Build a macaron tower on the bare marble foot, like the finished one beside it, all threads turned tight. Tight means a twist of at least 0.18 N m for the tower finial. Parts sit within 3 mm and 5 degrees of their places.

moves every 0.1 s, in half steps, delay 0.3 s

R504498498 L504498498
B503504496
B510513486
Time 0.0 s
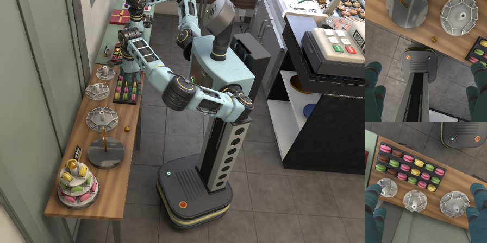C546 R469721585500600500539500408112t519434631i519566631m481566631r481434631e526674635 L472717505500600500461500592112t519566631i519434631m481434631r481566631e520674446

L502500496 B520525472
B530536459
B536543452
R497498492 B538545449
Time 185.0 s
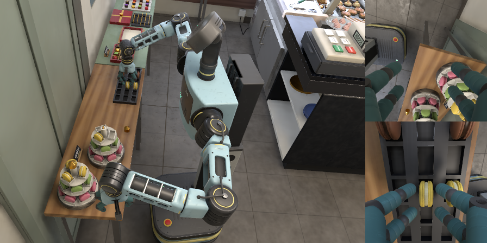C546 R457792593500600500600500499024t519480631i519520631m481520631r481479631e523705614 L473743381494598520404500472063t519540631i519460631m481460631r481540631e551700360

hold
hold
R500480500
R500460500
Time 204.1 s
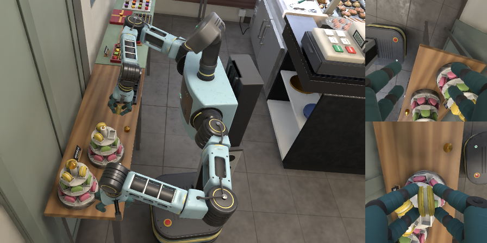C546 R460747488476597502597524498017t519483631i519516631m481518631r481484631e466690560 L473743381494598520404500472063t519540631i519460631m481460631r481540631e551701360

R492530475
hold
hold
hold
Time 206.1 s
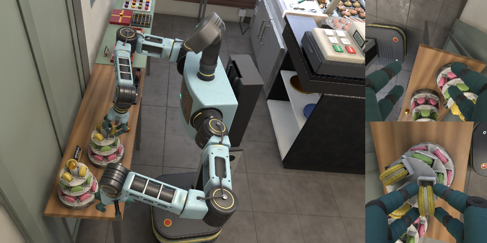C546 R457758473475597501597525499017t519483631i519516631m481518631r481484631e463695548 L473743381494598520404500472063t519540631i519460631m481460631r481540631e551701360

hold
hold
R502500502
hold
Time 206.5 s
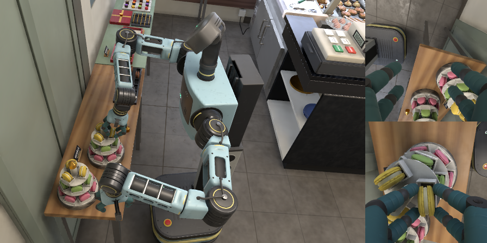C546 R456760473474597500597526499017t519483631i519516631m481518631r481484631e463696548 L473743381494598520404500472063t519540631i519460631m481460631r481540631e551701360

hold
Rm500497499r500502499
Rt500501500i500499500m500499500r500501500
Rt500499500i500501500m500501500r500499500
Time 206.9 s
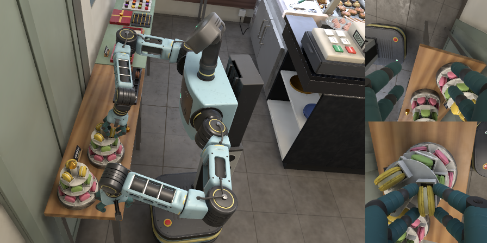C546 R456760473474597500597526499017t519483631i519516631m481518631r481484631e463696548 L473743381494598520404500472063t519540631i519460631m481460631r481540631e551701360

Rt500497500i500503500m500503500r500497500
hold
hold
R502498502t500499500i500502500m500499500
R508482505m500499500r500499500
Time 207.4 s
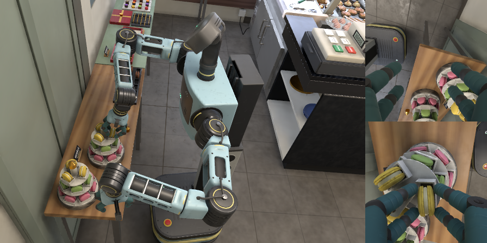C546 R456760473474597501597526499021t519481631i519518631m481520631r481482631e463696548 L473743381494598520404500472063t519540631i519460631m481460631r481540631e551701360

R513460507
R525446520500496498500m500501500
R533444539498492498500
R541464565501484492500
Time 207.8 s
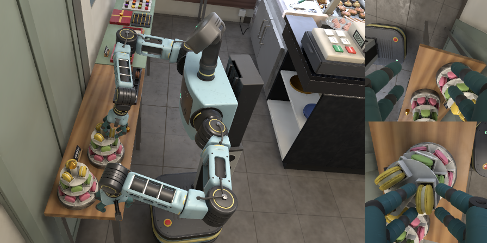C546 R457758473474597501597526499024t519480631i519520631m481519631r481481631e463695548 L473743381494598520404500472063t519540631i519460631m481460631r481540631e551701360

R545490590501472488500
R540532607503460482500
R531572617504448478500
R519606616506440474500
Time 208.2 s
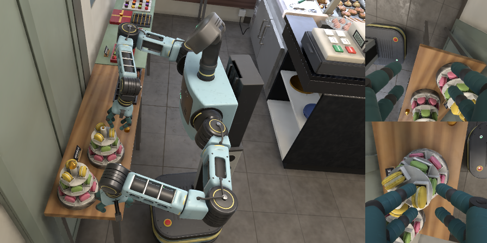C546 R463752481477597498597523506024t519480631i519520631m481520631r481480631e465692558 L473743381494598520404500472063t519540631i519460631m481460631r481540631e551701360

R509626609508438475500
R502634598510442477500e538552575
R499636590512450481500
R499620568509464487500
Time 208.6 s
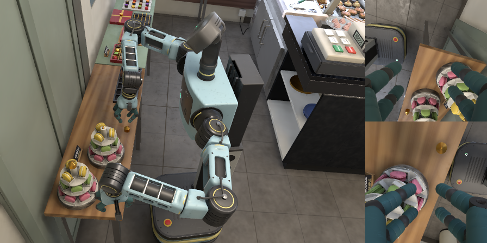C546 R466766499490599496593511536024t519480631i519520631m481521631r481480631e471701577 L473743381494598520404500472063t519540631i519460631m481460631r481540631e551701360

R500598546
R502564524502490498500
hold
R502512504
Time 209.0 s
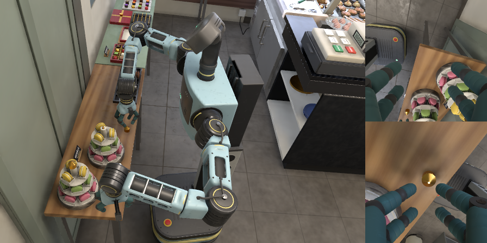C546 R466786511500600499582500557024t519480631i519520631m481521631r481480631e475708584 L473743381494598520404500472063t519540631i519460631m481460631r481540631e551701360

hold
hold
hold
hold
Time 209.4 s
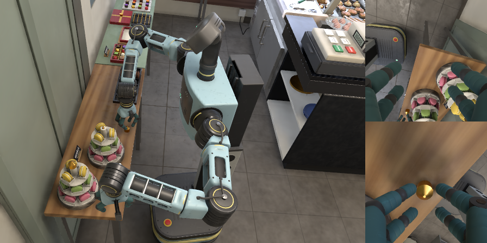C546 R466790512500600500581500558024t519480631i519520631m481521631r481480631e475710584 L473743381494598520404500472063t519540631i519460631m481460631r481540631e551701360

hold
hold
R500498500
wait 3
R502520502500502500500
R500538502
R500550502
R500546502
R502532502
